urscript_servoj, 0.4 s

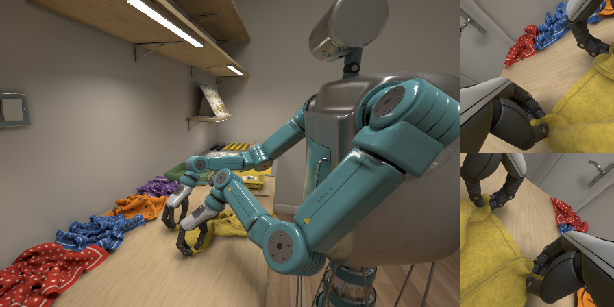R joints 47 21 -44 76 53 -59 -22, 563 -99 795, 1 1 -100, 61 79 1, 7, tips 16 39 121, 20 58 123, 4 63 124. L joints 38 2 -58 90 -11 -102 82, 476 32 795, 1 1 -100, -87 -50 -1, 6, tips 16 -39 121, 21 -59 123, 4 -63 124. Torso joints 300. Base. Camera 331 623 1220, 6 -97 -22, -100 -7 1
servoj([0.8165, 0.3654, -0.7703, 1.3300, 0.9246, -1.0344, -0.3842]) # right
rq_move(238) # right
set_thumb([0.016, 0.039, 0.121]) # right
set_index([0.020, 0.058, 0.123]) # right
set_middle([0.004, 0.063, 0.124]) # right
servoj([0.6594, 0.0354, -1.0158, 1.5783, -0.1975, -1.7810, 1.4311]) # left
rq_move(238) # left
set_thumb([0.016, -0.039, 0.121]) # left
set_index([0.021, -0.059, 0.123]) # left
set_middle([0.004, -0.063, 0.124]) # left
set_torso([0.300])
set_base([0.000, 0.000, 0.0000])

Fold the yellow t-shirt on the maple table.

servoj([0.7980, 0.3844, -0.7655, 1.3521, 0.9289, -1.0299, -0.3862]) # right
rq_move(255) # right
set_thumb([0.016, 0.045, 0.120]) # right
set_index([0.021, 0.053, 0.122]) # right
set_middle([0.004, 0.059, 0.123]) # right
servoj([0.6468, 0.0285, -1.0260, 1.5830, -0.2100, -1.7871, 1.4407]) # left
rq_move(255) # left
set_thumb([0.016, -0.044, 0.120]) # left
set_index([0.021, -0.054, 0.122]) # left
set_middle([0.004, -0.059, 0.123]) # left
